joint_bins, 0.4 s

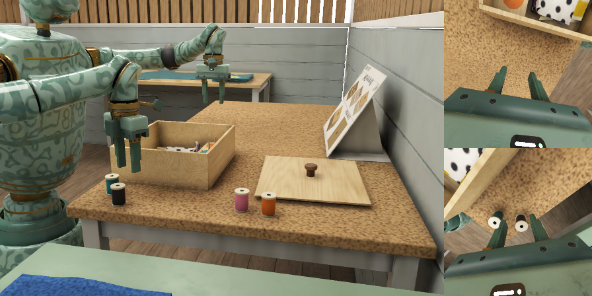R joints 96 52 -76 108 130 -123 35, 512 -257 890, 0 -1 -100, 88 -47 1, 47. L joints 105 41 -74 86 140 -135 6, 582 249 961, 0 0 -100, -100 0 0, 46. Torso joints 202. Base. Camera 945 -1075 1202, -23 93 -29, 97 24 0

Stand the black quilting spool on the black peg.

136 137 118 132 128 136 176 115 128 128 128 128 128 128 128 106 128 128 128 128
